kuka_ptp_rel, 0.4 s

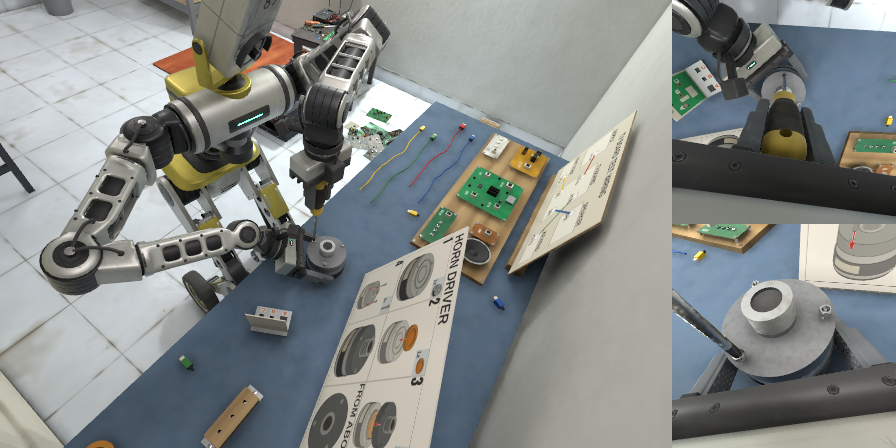R joints 83 56 -101 129 -151 30 56, 439 -52 805, 56 66 -50, 76 -65 0, 92. L joints 135 -2 -111 72 -40 88 62, 403 -58 994, 0 0 -100, 3 100 0, 32. Torso joints 238. Base. Camera 749 -440 1538, -39 51 -77, 71 69 10

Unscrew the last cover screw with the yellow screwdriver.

R: PTP_REL {A1 -0.06, A2 -0.01, A3 0.01, A4 -0.01, A5 -0.07, A6 -0.01, A7 0.02}
R: GRIP(88.1)
L: PTP_REL {A1 5.91, A2 -2.75, A3 -9.16, A4 0.14, A5 9.94, A6 -4.02, A7 41.81}
L: GRIP(17.6)
